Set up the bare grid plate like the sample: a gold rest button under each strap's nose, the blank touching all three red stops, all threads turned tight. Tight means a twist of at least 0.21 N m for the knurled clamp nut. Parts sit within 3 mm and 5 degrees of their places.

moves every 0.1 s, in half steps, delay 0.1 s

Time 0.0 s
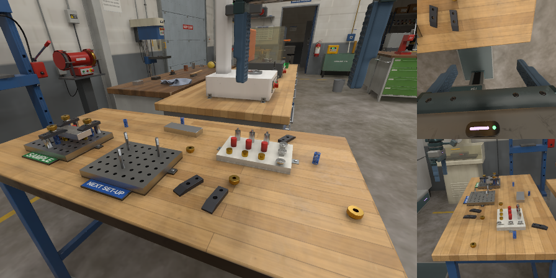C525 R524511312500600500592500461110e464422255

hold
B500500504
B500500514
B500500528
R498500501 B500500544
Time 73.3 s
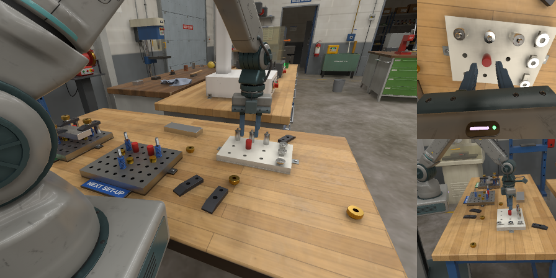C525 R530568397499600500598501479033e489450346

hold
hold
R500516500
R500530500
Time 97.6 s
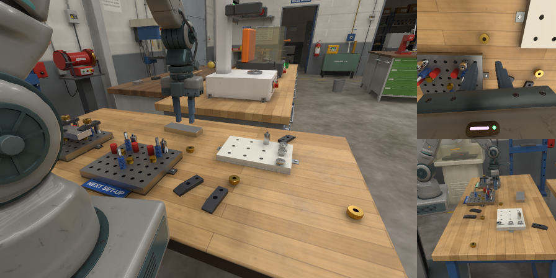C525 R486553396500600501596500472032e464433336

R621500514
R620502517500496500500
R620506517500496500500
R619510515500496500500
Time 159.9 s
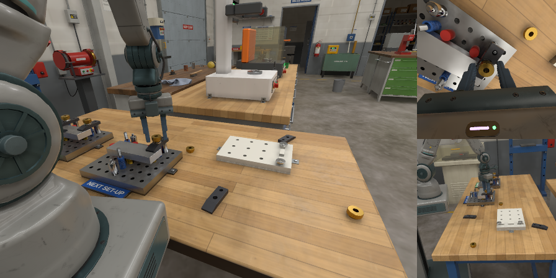C525 R460564385500600500589500547038e460432336

R498500501499384498500
R500500500498386501500e544506496
R500500500498386501500
R500500500500384500500
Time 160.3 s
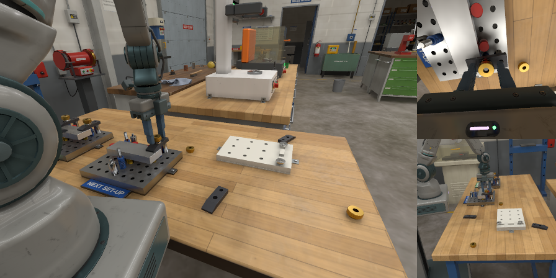C525 R459564385500600500528500596038e468433335

R499500498500384500500
R499500498500384500500
R500500500500384500500
R500500500500384500500
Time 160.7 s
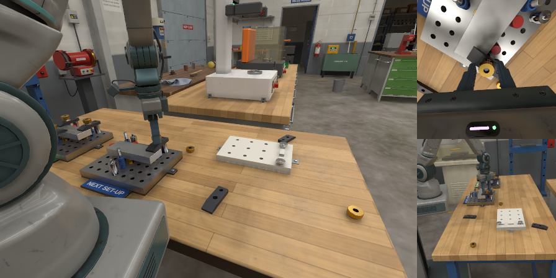C525 R459564385500600500451500587038e476435334

R499500498499384498500
R502500499500386500500
R500502500500384500500
R502502499500392500500
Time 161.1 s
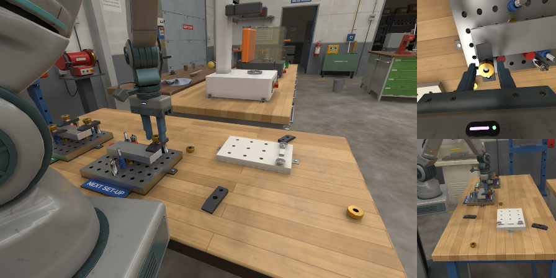C525 R459564385500600500403500525038e484439333

R500500500500428500500
hold
hold
R500500500500500500462
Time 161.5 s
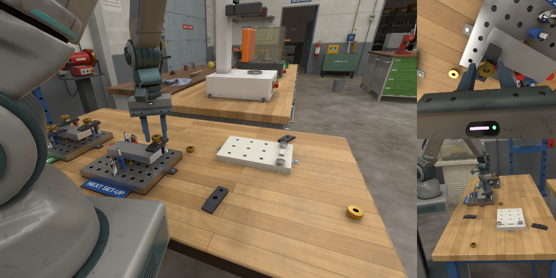C525 R459564385500600500401500483038e488440333

hold
hold
hold
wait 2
R500500500500546500500
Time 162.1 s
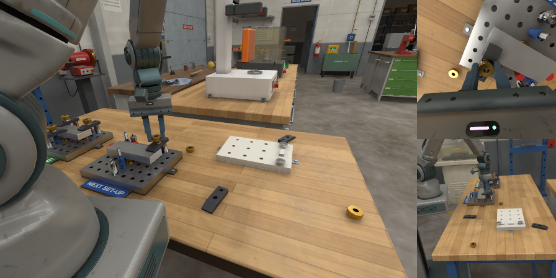C525 R459564385500600500401500483027e488440333

R500500500500590500500
R500500500500616500500
R500500500500616500500
R500500500500616500500
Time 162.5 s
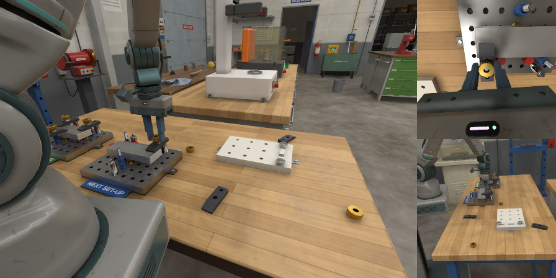C525 R459564385500600500413500550027e480437334

R500500500500616500500
R500500500502616499500
R501500502502616499500
R501500502502616499500
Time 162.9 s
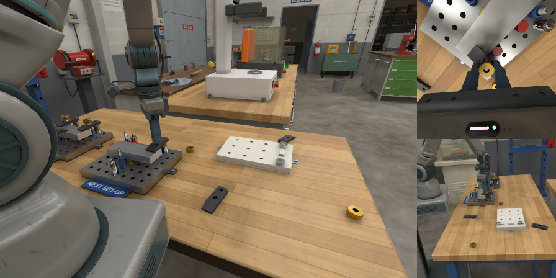C525 R459564385500600500475500597027e472434335

R501500502503616501500
R501500502503616501500
R501500502503616501500
R501500502502616499500
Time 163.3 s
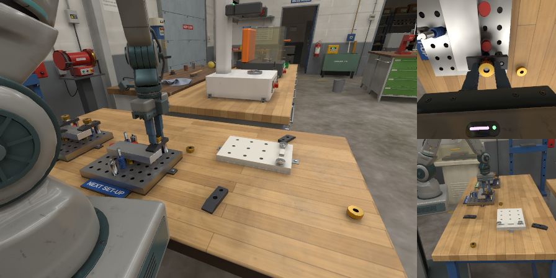C525 R459564385500600500553500585027e465433335

R501500502502616499500
R503500501500616500500
R503500501500616500500
R503500501502614499500
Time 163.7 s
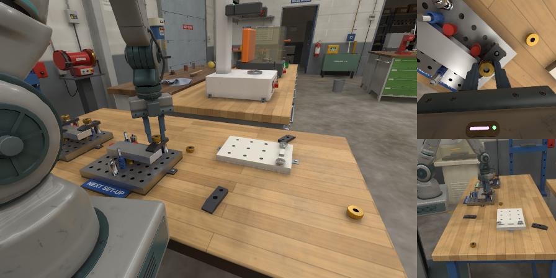C525 R460564385500600500598500521027e458432336

R503500501502616499500
R502500499500616500500
R502500499500616500500
R502500499500616500500
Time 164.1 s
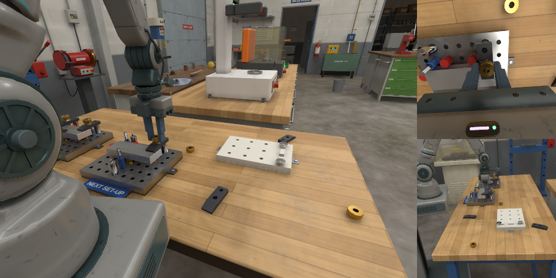C525 R460564385500600500583500444027e451432337

R502500499500616500500
R502500499500616500500
R502500499500616500500
R502500499500616500500
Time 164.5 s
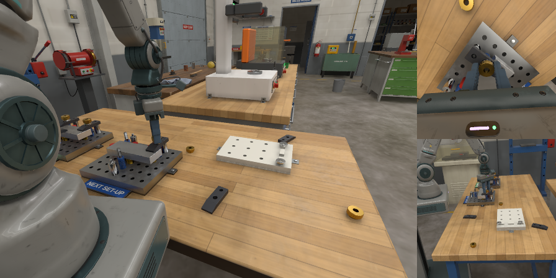C525 R460564385500600500518500402027e445432338

R502500499500616500500
R502500499500616500500
R502500499500616500500
R500500500500618500500
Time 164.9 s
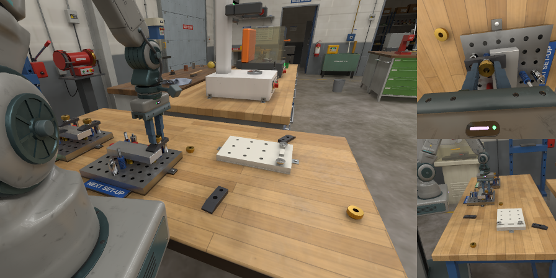C525 R460564385500600500443500418027e439433340

R500500500500618500500
R498500501500618500500
R500502500500618500500
R500502500500618500500
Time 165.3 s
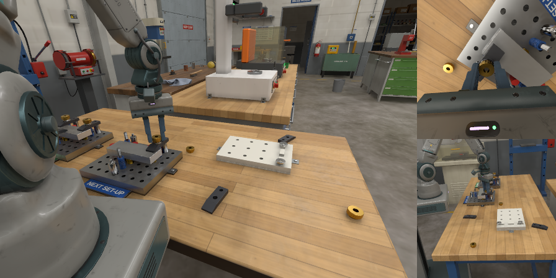C525 R460564385500600500401500484028e431435341

R500502500500612500500e464514507
R500502500500574500500
R500502500500532500500
hold
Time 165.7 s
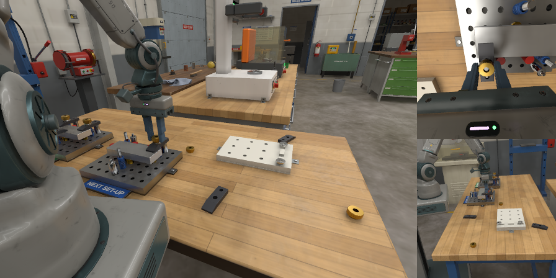C525 R460564385500600500406500535027e426437342

hold
R499502498498532501500e477510507
R499502498498556501500e451522512
R500502500500548500500
